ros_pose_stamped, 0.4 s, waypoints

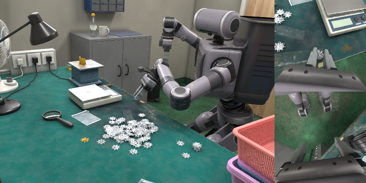R 339 37 960, 0 0 -100, 0 100 0, 94. L 473 219 793, 55 19 -81, 33 -94 0, 24. Camera 341 1413 1300, 10 -92 -37, -99 -13 5
right_pose: {position: {x: 0.3393, y: 0.0369, z: 0.9605}, orientation: {x: 0.000, y: 1.000, z: 0.000, w: 0.001}}
right_gripper: {position: 0.0940}
left_pose: {position: {x: 0.4729, y: 0.2195, z: 0.7925}, orientation: {x: -0.938, y: -0.158, z: -0.303, w: 0.049}}
left_gripper: {position: 0.0239}

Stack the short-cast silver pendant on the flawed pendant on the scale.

right_pose: {position: {x: 0.3393, y: 0.0370, z: 0.9603}, orientation: {x: 0.000, y: 1.000, z: 0.000, w: 0.001}}
left_pose: {position: {x: 0.5752, y: 0.2350, z: 0.8628}, orientation: {x: -0.940, y: -0.147, z: -0.306, w: 0.043}}
left_gripper: {position: 0.0139}
